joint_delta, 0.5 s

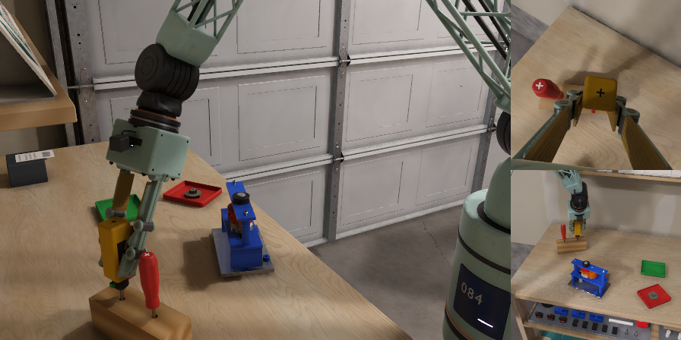R joints 25 36 111 51 25 -95, 808 -238 1014, 38 18 -91, 42 -91 -1, 41. Torso joints 167. Camera 932 542 1482, -42 -83 -37, -89 45 0

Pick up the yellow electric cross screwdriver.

R503438478383556636490
